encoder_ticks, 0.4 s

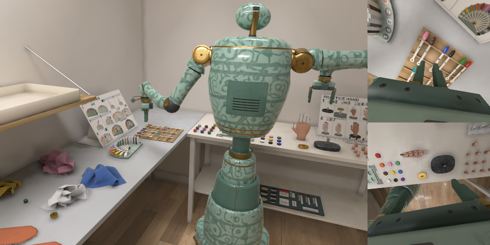R joints 13 95 -23 121 115 -91 57, 319 -439 292, 0 0 -100, 0 -100 0, 110. L joints -8 26 55 90 71 -130 103, 181 625 113, 0 1 -100, 96 27 0, 20. Torso joints 447. Base. Camera -1342 18 654, 92 21 -32, 23 -97 2
2194,3131,1790,3427,3355,1009,2698,110,1955,2340,2669,3074,2855,571,3222,20,447,0,0,2048

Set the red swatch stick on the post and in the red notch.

2194,3131,1790,3427,3356,1010,2697,110,2122,2405,2467,2918,2780,667,3130,20,447,0,0,2048
